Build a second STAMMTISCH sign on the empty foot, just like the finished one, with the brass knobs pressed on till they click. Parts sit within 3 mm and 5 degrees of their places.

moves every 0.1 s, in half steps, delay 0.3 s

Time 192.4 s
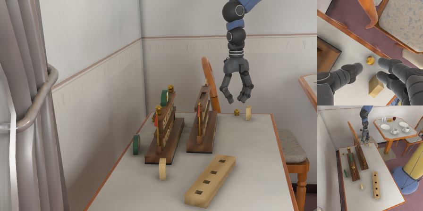C518 R577619640503600501594497533027t500474676i515524678m485524678e649465680

R504512498e497516497
hold
hold
hold
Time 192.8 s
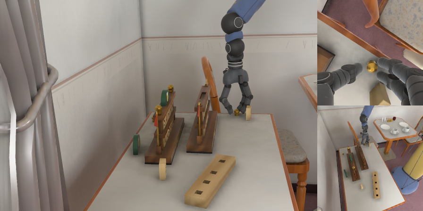C518 R577629640503600501594497533027t500474676i515524678m485524678e644468678

Rt500504500i500495500m500494500
Rt500510500
Rt500504500i500495500m500494500
Rt500504500i500495500m500494500
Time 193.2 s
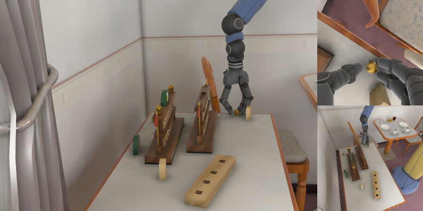C518 R577630640503600501594497533027t500474676i515524678m485524678e644469678

Rt500503500i500495500
Rt500508497i500494498m500494497
Rt500522489i500483492m500483492
Rt500533481i500474487m500474487
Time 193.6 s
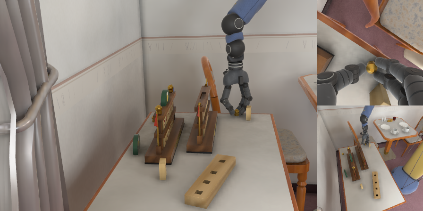C518 R577630640503600501594497533014t500481676i515518678m485517679e644469678

R501492499t500530483i500476488m500478489
R501476499t500531482i500474487m500477489
R501456499t500532482i500473487
R500428497500502500500t500532481i500472486m500476488
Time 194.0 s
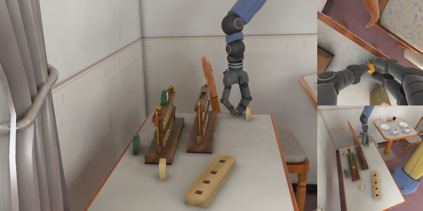C518 R577630640503600501594497533007t500485675i515516677m485513676e644469678

R493408493500508500500t500533481
R481400488500516500500
R469402483501522499500
R456410477500528497500
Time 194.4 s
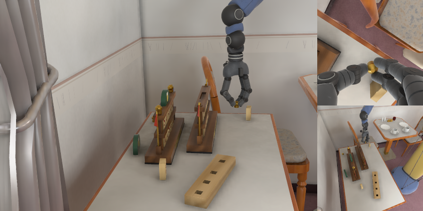C518 R576618640502600501595498531007t500485675i515516677m485513676e649466680

R445422471499530499500
R435434468500532500500t500531481e447490484
R428442464501532499500e434488478
R423446460501530499500e429488474
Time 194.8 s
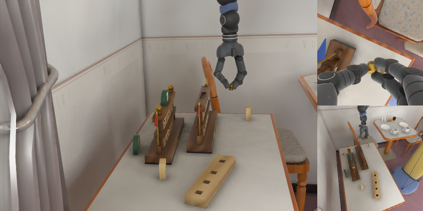C518 R568599636502600500599498514007t500485675i515516677m485513676e652463681

R426454460500528500500e428492472
R435466465500522500500t500532481i500471485m500475488
R449480473500514500500t500533481
R471500484
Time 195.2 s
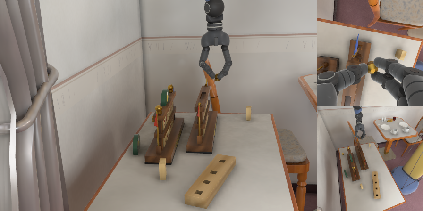C518 R552587628503600499600497491007t500485674i515516677m485513676e640460677

R490514493501502501500
R500510497
hold
R503496497
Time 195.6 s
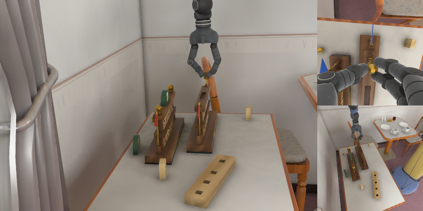C518 R542585624503600499598497482007t500486674i515516677m485513676e629460672

hold
R501498499t500532481m500476488
R503500503499500501500
R505500507497500503500
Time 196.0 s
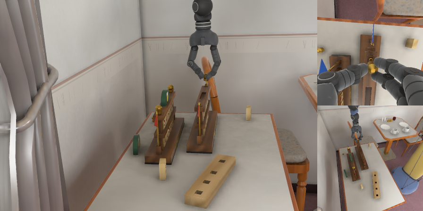C518 R542586624503600500598497481007t500486674i515516677m485513676e628460672

R505500510
R503502508499500501500
R503506503
R501508499
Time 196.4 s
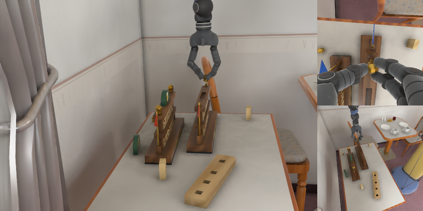C518 R542587625501600498598498481007t500485674i515516677m485513676e630460672

R503508497
R503506497
R503506500
R504506501
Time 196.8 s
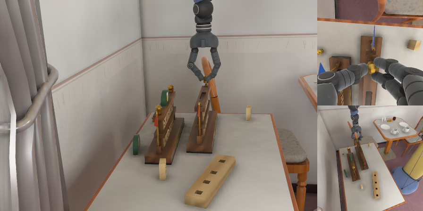C518 R542589626501600498598498481007t500485674i515516677m485513676e630461673

R504508501
R504508501
R504508501
R504512501t500533481i500470484
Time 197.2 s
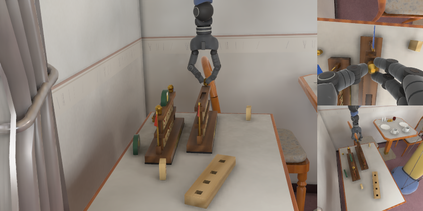C518 R543592626501600498598499481007t500485674i515516677m485513676e630462672

R501496499
hold
hold
hold
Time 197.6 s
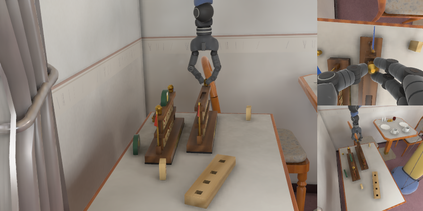C518 R543592626501600498598498481007t500485674i515516677m485513676e630462672

hold
R504498498
hold
R504502498
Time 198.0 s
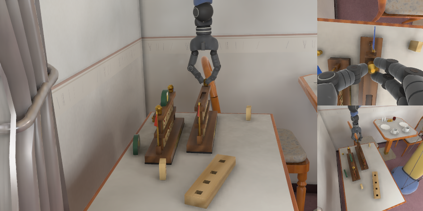C518 R542592626501600498598498481007t500485674i515516677m485513676e630462672

R504504498
R503506500
R503510500
R503512500
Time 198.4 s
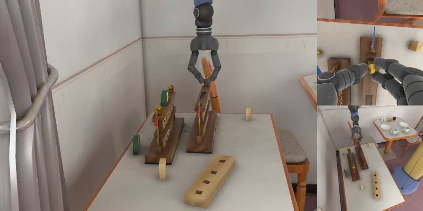C518 R543592626501600498598498481007t500485674i515516677m485513676e630462672

R503514500
R503516500t500534480i500472487m500474487
R503520500
R504522498
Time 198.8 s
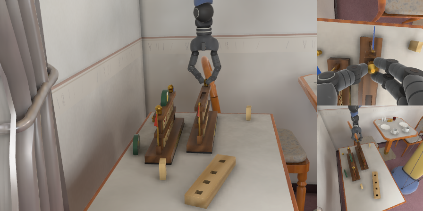C518 R543592626501600498598498481007t500486674i515516677m485513676e630462672

R504522498
R503526500
R504528501
R504532501
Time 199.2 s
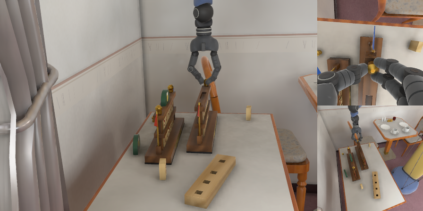C518 R543593626501600498598498481006t500486674i515516677m485512676e629463672

R503498500
hold
hold
hold
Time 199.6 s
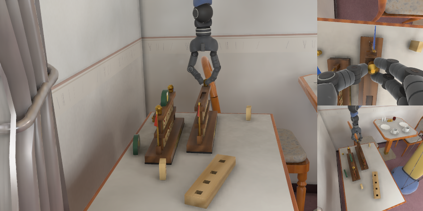C518 R542593626502600498598498481006t500486674i515516676m485512676e629463672

hold
hold
R506500497
hold
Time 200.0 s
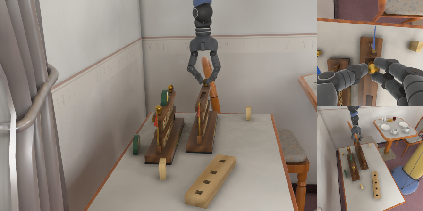C518 R542592626502600498598498481006t500486674i515517677m485513676e630463672

R503500497499500501500
hold
hold
R501500496
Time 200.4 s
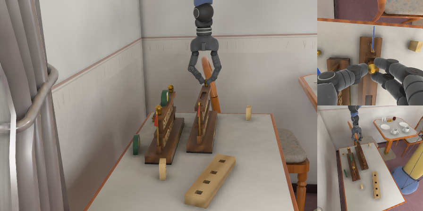C518 R543592626501600498598498481006t500486674i515517677m485513676e630463672

R500500494
hold
hold
hold
R501496499
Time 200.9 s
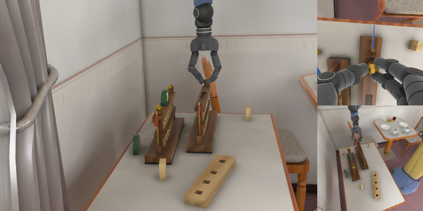C518 R543592626501600497598498481006t500486674i515517677m485513676e630463672

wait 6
R501496499
hold
hold
R503496497
hold
R501496499500500500500t500528485i500477490m500479490
Rt500511495i500491497m500492497
Rt500499500i500501500m500501500
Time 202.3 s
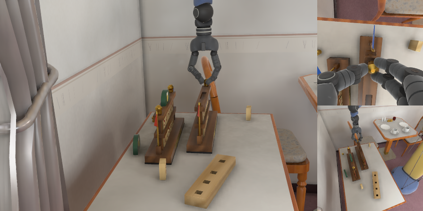C518 R543592626502600497598498481006t500486674i515517677m485513676e630463672

Rt500498500i500502500m500502500
Rt500498500i500503500m500503500
Rt500497500i500504500m500504500
Rt500494501i500505501m500508501
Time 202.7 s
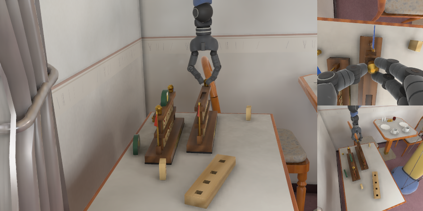C518 R543592626502600497598498481010t500484675i515518677m485514677e630463672

Rt500493501i500505501m500509501
Ri500502501m500506501
Rt500497501
R503496497
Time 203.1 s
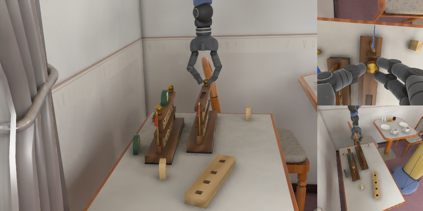C518 R543592626502600497598498481020t500479675i515523677m485520677e630463672

R503484497
R500470497
R493448499501498501500
R482430499501496501500
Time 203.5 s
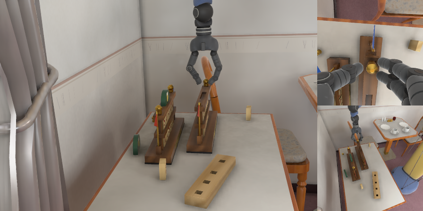C518 R543592626502600497598498481027t500475676i515524678m485524678e630463672

R459434503500492500500
R435454506500486500500
R418482507501480499500e428492464
R407500507501478499500e416496453
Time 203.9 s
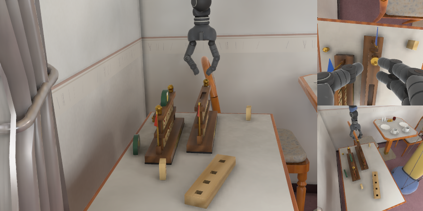C518 R539580626500600498599499484027t500475677i515524678m485524678e631460673

R404514507503476500500e414502446
R408524508503474500500
R413532507503474503500
R417542508503474503500
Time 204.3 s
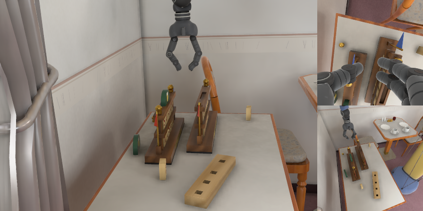C518 R520578628502600498600498499027t500475677i515524678m485524678e618458666

R425554508503474503500
R432566506503476503500
R448576504503480503500
R463582502503484503500
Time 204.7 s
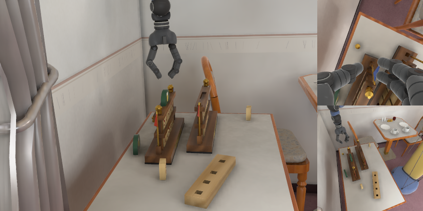C518 R503585630503600499599497516027t500475677i515524678m485524678e600461653

R480580501
R492568500
R500550503e482534473
R503532500
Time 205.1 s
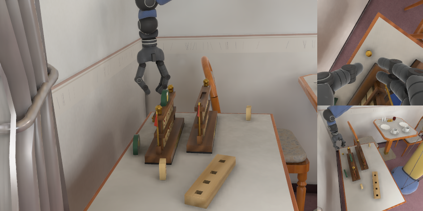C518 R490602631503600500595497531027t500475677i515524678m485524678e587469639

R503514497501498501500
hold
hold
hold
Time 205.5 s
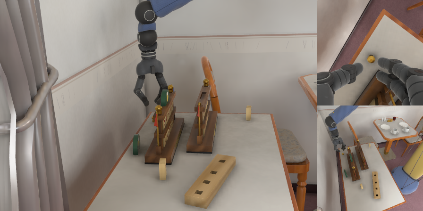C518 R488614632502600501595498532027t500475677i515524678m485524678e584476635

R504496498
R504498498
R504512498
R506532497
R506548497
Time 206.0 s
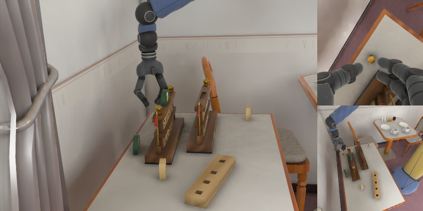C518 R488614632502600501594498533027t500475677i515524678m485524678e584476634

R504556496499500501500
R504548498
R504532498
R503514497
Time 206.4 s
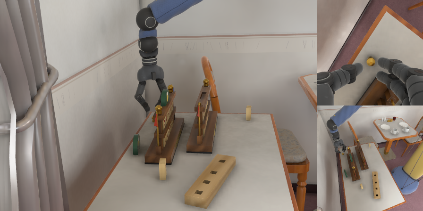C518 R489621631502600501594498533027t500475677i515524678m485524678e583480632

hold
hold
hold
hold
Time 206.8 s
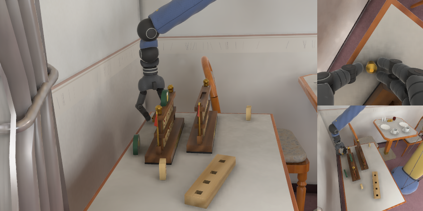C518 R489630631502600500594498533027t500475677i515524678m485524678e582486629

hold
R504496498
hold
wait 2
Rt500505500i500495500m500493500
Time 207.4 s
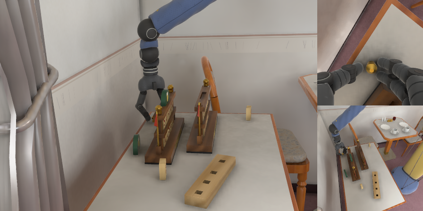C518 R489630631502600500594498533027t500475677i515524678m485524678e582486629

Rm500490500
Rt500505500i500495500m500496500
Rt500505500i500495500m500496500
Rt500505500i500495500m500497500
Rt500513495i500490497m500489497
Rt500526487i500480491m500479491
